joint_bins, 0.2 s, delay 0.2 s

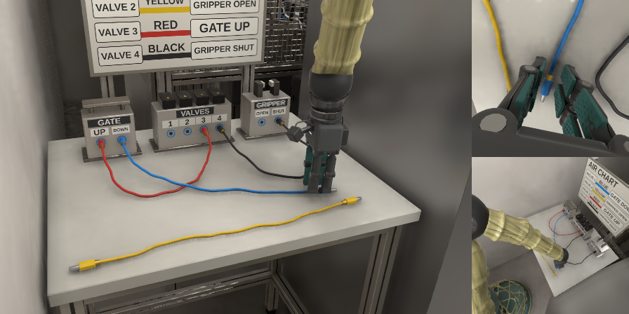R joints 145 -4 -34 129 45 -31 78, 515 -443 31, 0 1 -100, 55 -83 -1, 25. Torso joints 557. Base. Camera 312 386 511, 39 -80 -45, -89 -45 3

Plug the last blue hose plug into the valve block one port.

127 129 128 128 128 129 128 56 128 128 128 128
